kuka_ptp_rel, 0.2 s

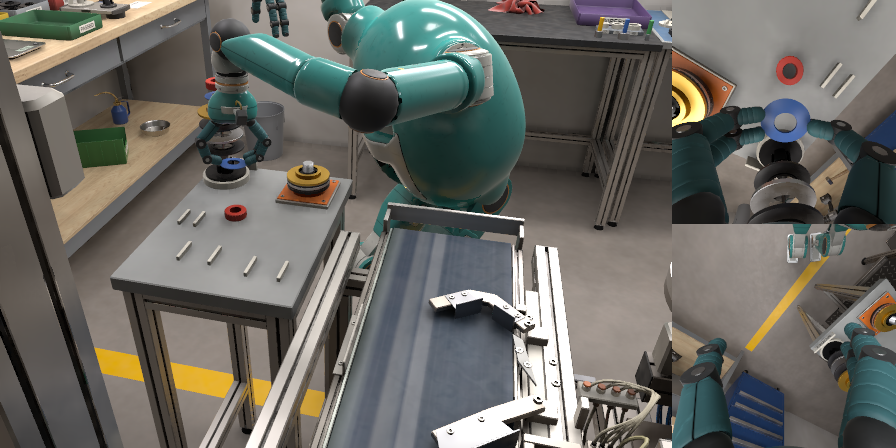R joints 27 145 38 114 -29 90 141, 317 -194 272, 0 0 -100, 0 100 0, 126, tips 0 -75 146, 12 74 147, -12 74 147. L joints 115 54 -67 99 -87 98 61, 520 100 89, 8 4 -100, 98 -18 7, 41, tips 0 32 130, 12 -26 131, -12 -27 131. Torso joints 381. Base. Camera 831 1094 597, -40 -74 -53, -88 47 0

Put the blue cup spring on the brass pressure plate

L: PTP_REL {A1 -1.38, A2 4.32, A3 1.94, A4 10.80, A5 3.45, A6 0.20, A7 7.17}
L: GRIP(26.2)
L: SET_thumb({thumb_x 0.0, thumb_y 1.9, thumb_z 1.1})
L: SET_index({index_x 0.0, index_y -2.0, index_z 0.5})
L: SET_middle({middle_x 0.0, middle_y -2.2, middle_z 0.4})
